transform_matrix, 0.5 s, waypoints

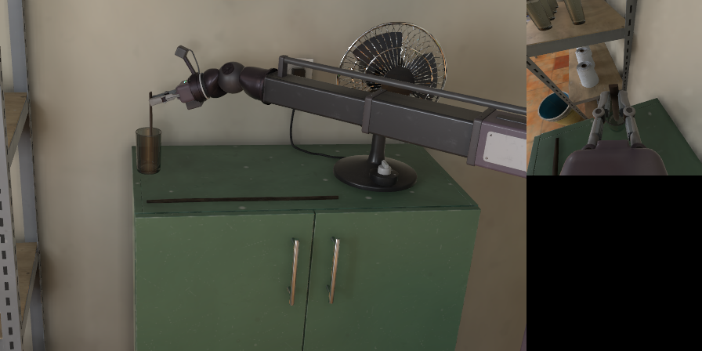R 191 -1076 183, 46 -81 -36, -87 -49 0, 11. Camera 1494 124 760, -76 -51 -40, -58 81 6
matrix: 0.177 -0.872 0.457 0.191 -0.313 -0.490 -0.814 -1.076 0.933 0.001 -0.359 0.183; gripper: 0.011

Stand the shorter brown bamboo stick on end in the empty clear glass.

matrix: 0.170 -0.872 0.460 0.191 -0.299 -0.490 -0.819 -1.076 0.939 0.002 -0.343 0.154; gripper: 0.000
